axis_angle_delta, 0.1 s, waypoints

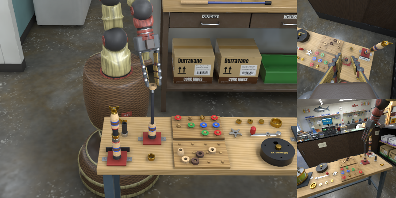R 599 -5 305, 45 0 -89, 0 -100 0, 30. Base. Camera 1798 -462 1153, -76 28 -59, 34 94 0

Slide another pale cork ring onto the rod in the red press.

position: 0.1 0.0 0.1; gripper: 2.1
base: 0.0 0.1 0.0
